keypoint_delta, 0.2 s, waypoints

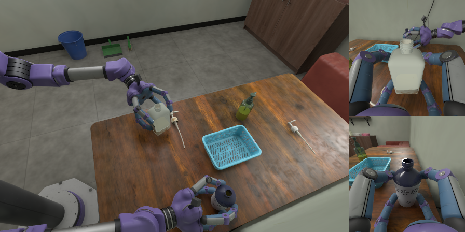R 178 645 133, 91 25 33, 8 68 -73, 83, tips 0 -52 179, 53 2 179, 1 50 178, -50 -1 178. L -44 592 425, 61 28 -74, -48 -62 -63, 103, tips 0 61 178, 61 -1 178, 1 -62 178, -61 1 178. Camera 1471, 3 80 59, 100 -3 0

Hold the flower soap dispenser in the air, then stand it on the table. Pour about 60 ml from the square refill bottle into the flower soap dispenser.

R500492501500507491499488514t500511497i484495496m497486496r512504497 L546463492486547506490499497t500490498i486506497m496515497r514495497
